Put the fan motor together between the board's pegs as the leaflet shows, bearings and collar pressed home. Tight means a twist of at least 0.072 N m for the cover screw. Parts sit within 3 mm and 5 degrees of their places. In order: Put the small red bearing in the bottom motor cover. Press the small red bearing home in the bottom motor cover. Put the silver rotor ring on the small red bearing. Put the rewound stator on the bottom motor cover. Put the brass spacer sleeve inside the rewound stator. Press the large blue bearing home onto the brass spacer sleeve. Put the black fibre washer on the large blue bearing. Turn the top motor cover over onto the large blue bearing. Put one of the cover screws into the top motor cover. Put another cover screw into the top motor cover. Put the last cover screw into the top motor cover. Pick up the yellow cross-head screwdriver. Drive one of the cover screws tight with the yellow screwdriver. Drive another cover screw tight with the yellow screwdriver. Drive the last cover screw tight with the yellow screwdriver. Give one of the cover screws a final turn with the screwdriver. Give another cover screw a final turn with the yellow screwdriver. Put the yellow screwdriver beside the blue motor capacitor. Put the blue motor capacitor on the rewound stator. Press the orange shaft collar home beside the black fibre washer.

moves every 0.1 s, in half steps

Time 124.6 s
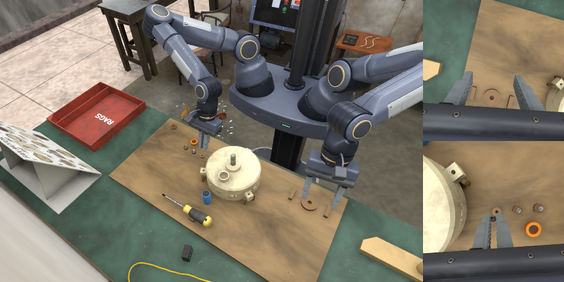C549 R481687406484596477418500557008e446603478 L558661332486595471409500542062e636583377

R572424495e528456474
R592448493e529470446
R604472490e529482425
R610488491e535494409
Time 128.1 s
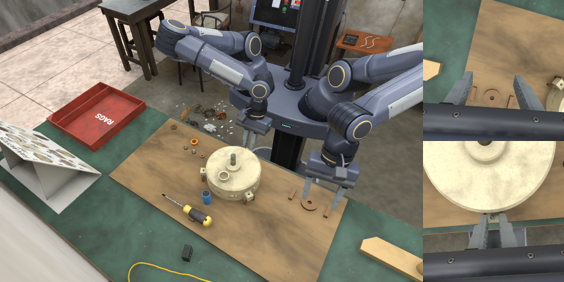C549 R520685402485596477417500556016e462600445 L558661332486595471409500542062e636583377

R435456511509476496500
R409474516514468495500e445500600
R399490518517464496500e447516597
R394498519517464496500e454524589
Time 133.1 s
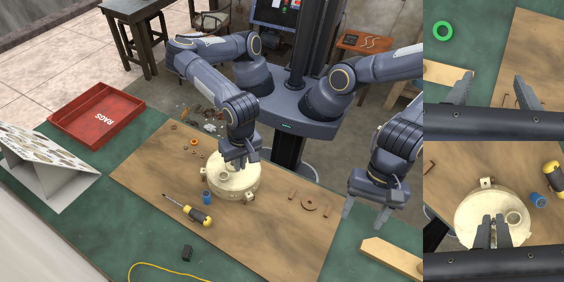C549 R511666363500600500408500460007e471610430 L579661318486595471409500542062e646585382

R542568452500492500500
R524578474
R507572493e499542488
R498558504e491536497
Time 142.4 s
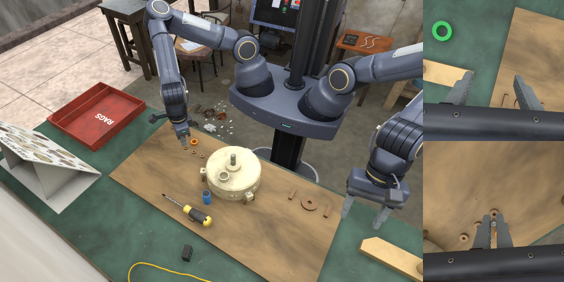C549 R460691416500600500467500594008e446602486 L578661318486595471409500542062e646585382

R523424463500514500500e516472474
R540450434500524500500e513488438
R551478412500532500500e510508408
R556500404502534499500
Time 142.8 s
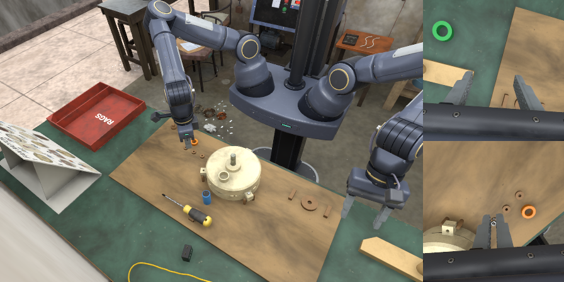C549 R468683401500600500485500599008e448599476 L578661318486595471409500542062e646585382

R557500403500534500500
R549502416498532501500
R540506431498528501500
R526514456497518499500
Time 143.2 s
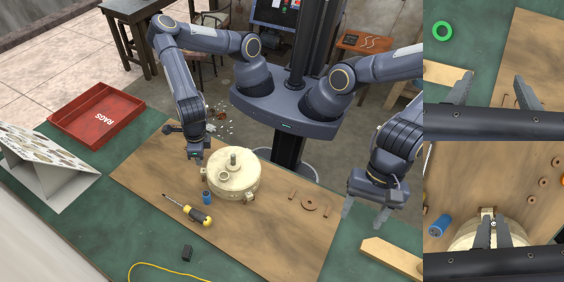C549 R478684384500600501506499600008e453602457 L578661318486595471409500542062e646585382

R514520478
R504514495
R500506500500500500500
hold
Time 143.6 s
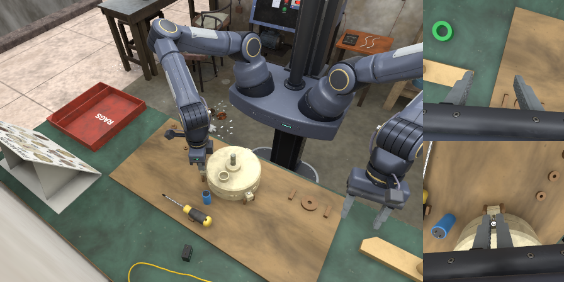C549 R479687382500600500508500600008e454604453 L578661318486595471409500542062e646585382

R501498502
hold
R501502504
R501506504500498500500
R499510503
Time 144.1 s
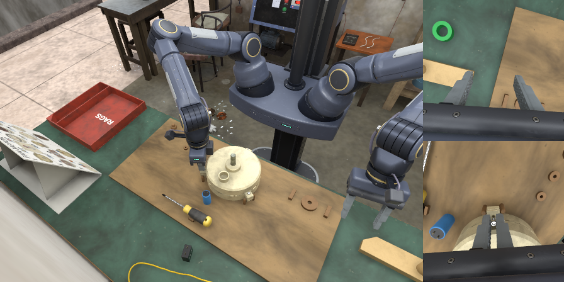C549 R479687382500600500507500600008e454605453 L578661318486595471409500542062e646585382

R499510503
R499510503
R499510503
hold
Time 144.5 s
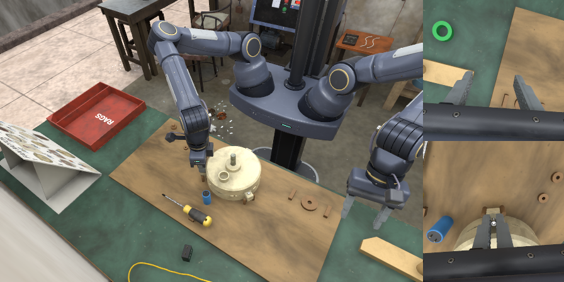C549 R479690382500600500507500600008e454606452 L578661318486595471409500542062e646585382

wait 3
R499500503500500500510
R499500503500500500508
hold
R501498502
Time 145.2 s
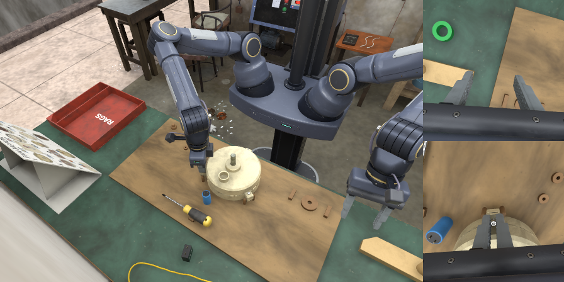C549 R479690382500600500507500600009e454606452 L578661318486595471409500542062e646585382

hold
hold
hold
hold
R496478498
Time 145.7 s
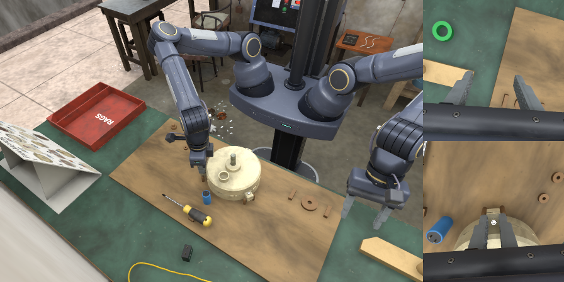C549 R479690382500600500507500600016e454606452 L578661318486595471409500542062e646585382

R489458488500504500510e504494499
R474454462499518498500e507502486
R460466438498532497500e514514467
R449480421498540497500e519526450
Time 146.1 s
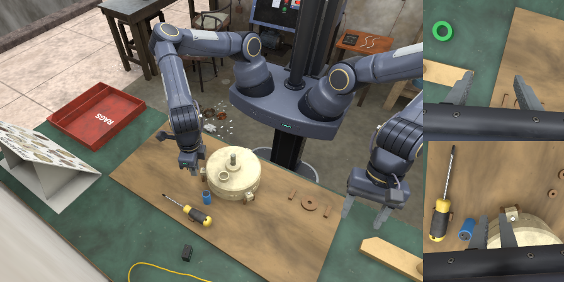C549 R473682373502600499522500598021e456606449 L578661318486595471409500542062e646585382

R445494419499542496500
R447504422499542496500
R454510432498538497500
R465522449496526498500
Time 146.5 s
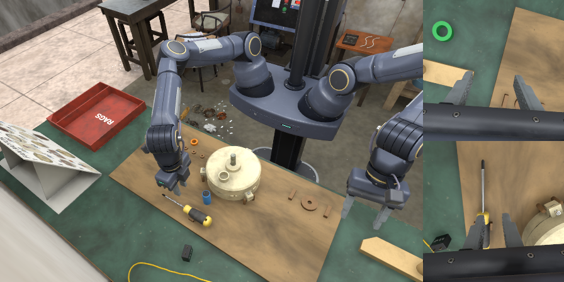C549 R462683357505600498549499587026e461614437 L578661318486595471409500542062e646585382

R475532466497514499500
R486534483498506501500
R493528493
R497516499
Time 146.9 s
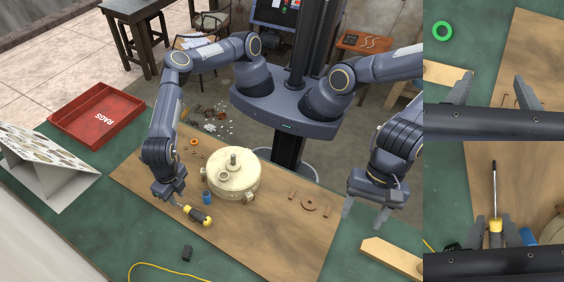C549 R460689353505600498552499585026e464620432 L578661318486595471409500542062e646585382

hold
hold
hold
R503516505500504500500
R506534505500510500500
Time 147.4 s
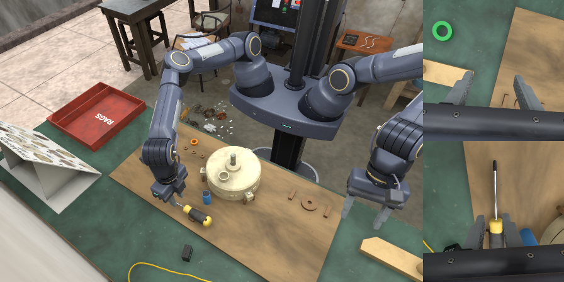C549 R460691353505600497553500585026e463621432 L578661318486595471409500542062e646585382

R507542507500510500500
R503538505498506501500
R502534506
R501526504
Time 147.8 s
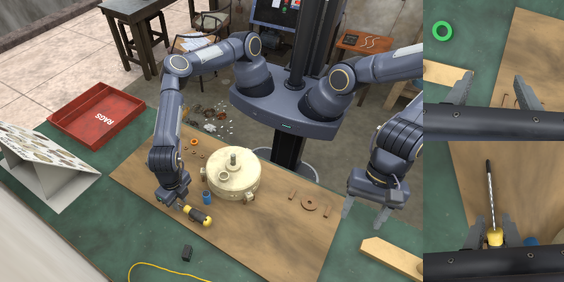C549 R461699354504600497557500582026e462624433 L578661318486595471409500542062e646585382

R501514502
hold
hold
R501498504499500498474
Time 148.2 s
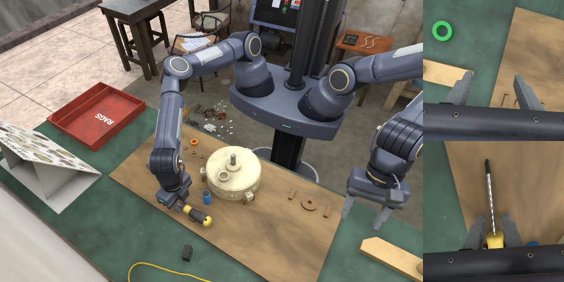C549 R461701354504600497557500582026e462625432 L578661318486595471409500542062e646585382

hold
R499498503
hold
hold
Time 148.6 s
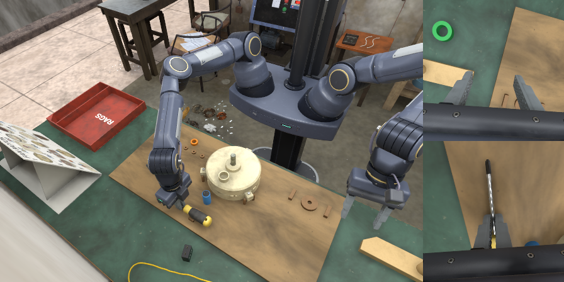C549 R461701354505600496557500582006e462625433 L578661318486595471409500542062e646585382

hold
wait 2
R499472503 L480484514505504504494
R499444503 L456470525511506509500
R502414503 L433456536516508513500
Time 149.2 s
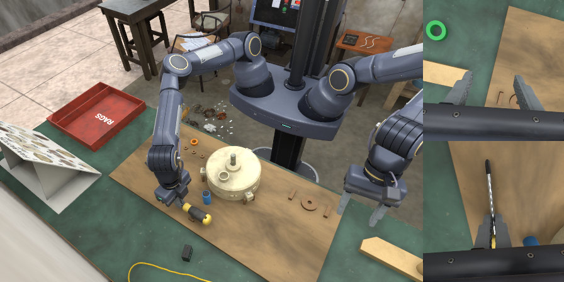C549 R460696354505600496557500582005e462623433 L574659320483595475410495544062e646585381

R506398505 L417446542521510517500
R511390509 L411442546524510520500
R522392514499502498500 L409440548524510520500
R533402516491500487500 L412440548524510518500
